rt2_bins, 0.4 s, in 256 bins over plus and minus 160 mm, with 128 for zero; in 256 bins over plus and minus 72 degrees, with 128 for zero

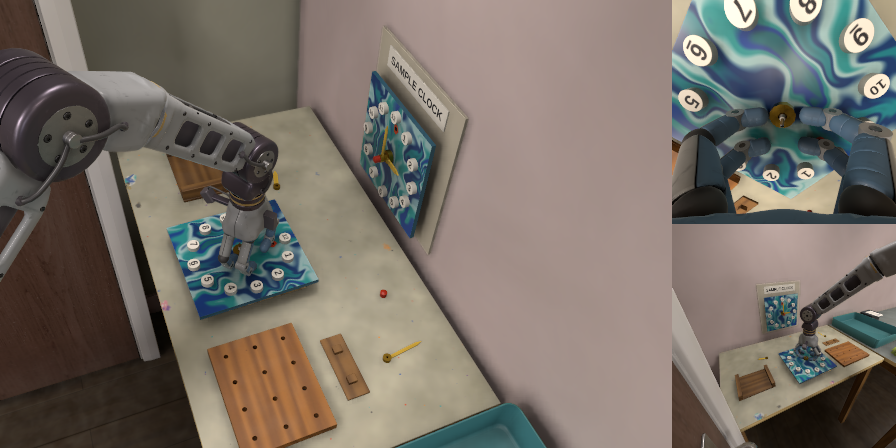R 839 305 833, -1 0 -100, 73 68 0, 30, tips 19 -23 131, 18 23 131, -18 23 131, -18 -23 131. Base. Camera 630 -412 1723, 32 60 -73, 91 -40 7

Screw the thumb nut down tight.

0 130 140 129 129 128 218 193 128 128 128 128 128 128 128 128 128 128 128 128 128 128 128
